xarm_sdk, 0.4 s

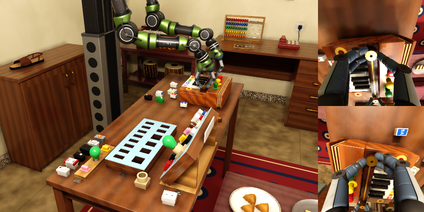R 547 -63 920, 0 0 -100, -98 -21 0, 19, tips 0 -18 145, 12 17 146, -12 18 146. L 557 174 920, 0 0 -100, 97 -23 0, 19, tips 0 21 145, 12 -15 147, -12 -16 147. Base. Camera 813 -1469 1511, -32 83 -45, 94 35 0
right.set_servo_cartesian([546.8, -62.7, 920.4, -180.0, -0.2, -78.1])
right.set_gripper_position(125)
right.move_thumb(0.0, -18.2, 145.0)
right.move_index(11.5, 17.0, 146.3)
right.move_middle(-11.5, 17.9, 146.2)
left.set_servo_cartesian([556.5, 173.5, 919.6, 179.9, 0.2, 76.9])
left.set_gripper_position(129)
left.move_thumb(0.0, 20.9, 145.5)
left.move_index(11.5, -14.7, 146.8)
left.move_middle(-11.5, -15.9, 147.0)
base.move(0.0, 0.0, 0.0)

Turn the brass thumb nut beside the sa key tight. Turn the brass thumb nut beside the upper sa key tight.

right.set_servo_cartesian([544.5, -62.9, 920.3, -180.3, -0.1, -114.3])
right.set_gripper_position(20)
right.move_thumb(0.0, -3.4, 139.4)
right.move_index(11.5, 6.1, 142.6)
right.move_middle(-11.5, 7.4, 142.5)
left.set_servo_cartesian([556.9, 173.4, 919.6, 180.2, 0.1, 40.6])
left.set_gripper_position(23)
left.move_thumb(0.0, 9.2, 140.7)
left.move_index(11.5, -5.6, 143.6)
left.move_middle(-11.5, -4.6, 143.0)
base.move(0.0, 0.1, 0.0)
